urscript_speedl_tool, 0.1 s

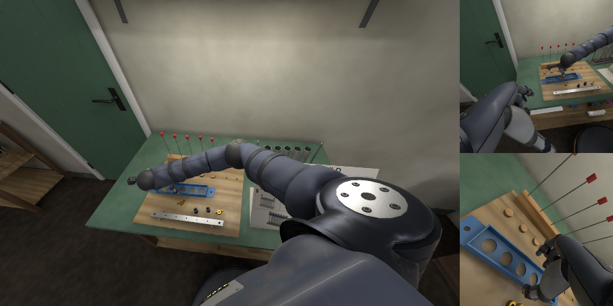R -232 626 381, 21 98 -2, 9 1 100, 41, tips 15 9 124, 15 85 125, 6 43 74, -10 40 66, -21 40 59. L -480 358 13, 49 87 4, 9 0 -100, 72, tips 15 12 123, 16 -105 124, 6 -43 74, -10 -40 66, -22 -39 60. Base. Head -35 47. Camera 691, 0 73 68, 100 0 0

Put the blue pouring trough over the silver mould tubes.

speedl(in_tool([0.025, 0.002, 0.106, 0.00, 0.00, 0.00]), a=5) # right
rq_move(149) # right
set_thumb([0.000, 0.000, 0.000]) # right
set_index([0.000, 0.000, 0.000]) # right
set_middle([0.000, 0.000, 0.000]) # right
set_ring([0.000, 0.000, 0.000]) # right
set_little([0.000, 0.000, 0.000]) # right
speedl(in_tool([0.000, 0.000, 0.000, 0.00, 0.00, 0.00]), a=5) # left
rq_move(65) # left
set_thumb([0.000, 0.000, 0.000]) # left
set_index([0.000, 0.000, 0.000]) # left
set_middle([0.000, 0.000, 0.000]) # left
set_ring([0.000, 0.000, 0.000]) # left
set_little([0.000, 0.000, 0.000]) # left
set_base([0.000, 0.000, 0.00])
set_head([0.00, 0.00])
